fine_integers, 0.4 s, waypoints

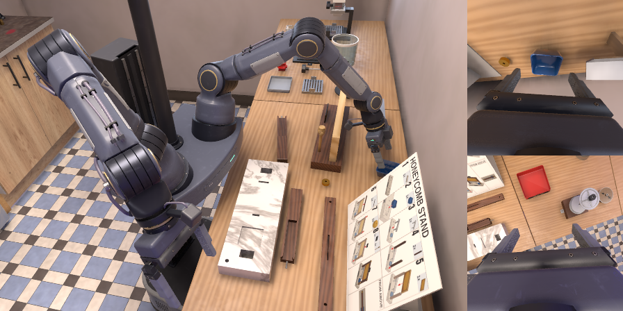R 406 -473 384, 40 -9 -91, 1 -99 10, 110. L 628 353 82, 42 -1 -91, 1 100 0, 100. Base. Camera 676 -732 981, -40 64 -66, 88 48 -6
40611,-47288,38377,29805,485,6263,11000,62763,35304,8182,103,27057,-55,10000,0,0,0

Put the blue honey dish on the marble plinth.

40598,-47292,38377,29797,487,6263,11000,65260,35386,2579,107,27159,0,10000,3,-3,-2
